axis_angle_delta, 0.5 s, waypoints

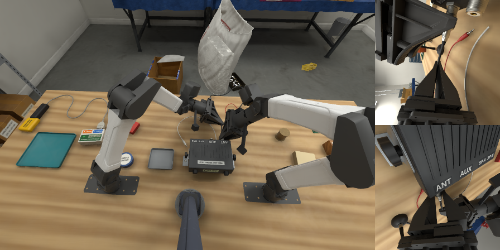R 251 -125 55, 11 52 -84, 1 85 53, 17. L 329 -124 54, -17 -94 -29, -3 29 -96, 4. Camera -88 4 634, 57 3 -82, 5 -100 0

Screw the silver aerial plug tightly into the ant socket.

right position: 0.0 0.1 0.0; rotation: -1.00 -0.07 -0.01 27.1; gripper: 1.3
left position: 0.0 0.0 0.0; rotation: -0.04 -0.47 0.88 0.1; gripper: 0.2
